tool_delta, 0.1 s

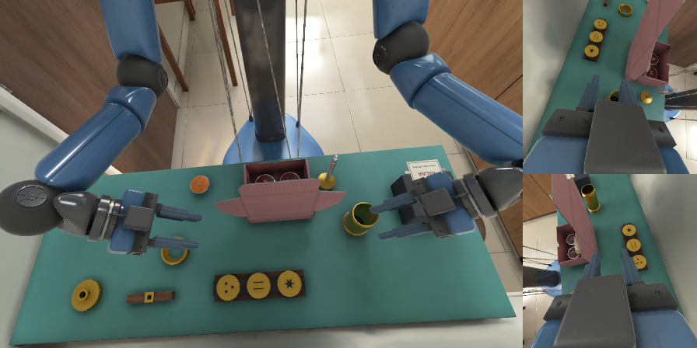R -164 438 95, 77 64 -2, -3 0 -100, 39. L 187 468 112, -76 64 -11, -15 0 99, 39. Base. Camera 658, -8 90 42, 100 8 0

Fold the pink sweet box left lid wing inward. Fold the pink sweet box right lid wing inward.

R500500500 L500500500 B498499500
